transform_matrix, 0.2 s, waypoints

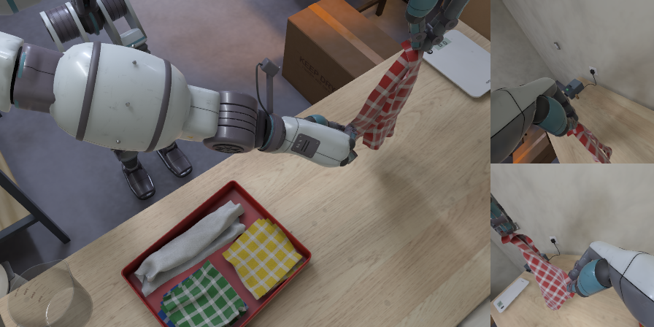R 804 182 1121, -19 75 -63, 97 24 0, 0, tips 21 52 154, 30 64 155, 3 60 155. L 807 311 1286, 12 -4 -99, -35 -94 0, 0, tips 19 -52 152, 28 -63 154, 6 -65 154. Base. Camera 1067 -233 1790, -41 29 -87, 58 81 0
right matrix: -0.151 0.970 -0.189 0.804 0.611 0.242 0.754 0.182 0.777 -0.001 -0.629 1.121; gripper: 0.000; thumb: 0.021 0.052 0.154; index: 0.030 0.064 0.155; middle: 0.003 0.060 0.155
left matrix: 0.928 -0.350 0.123 0.807 -0.348 -0.937 -0.044 0.311 0.131 -0.002 -0.991 1.286; gripper: 0.000; thumb: 0.019 -0.052 0.152; index: 0.028 -0.063 0.154; middle: 0.006 -0.065 0.154
base: 0.000 0.000 0.000

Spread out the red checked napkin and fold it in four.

right matrix: -0.219 0.948 -0.229 0.805 0.656 0.317 0.685 0.173 0.723 0.000 -0.691 1.133; thumb: 0.026 0.088 0.137; index: 0.028 0.038 0.143; middle: 0.007 0.049 0.148
left matrix: 0.885 -0.434 0.168 0.806 -0.427 -0.901 -0.077 0.323 0.185 -0.003 -0.983 1.277; thumb: 0.025 -0.084 0.138; index: 0.029 -0.042 0.144; middle: 0.007 -0.054 0.148
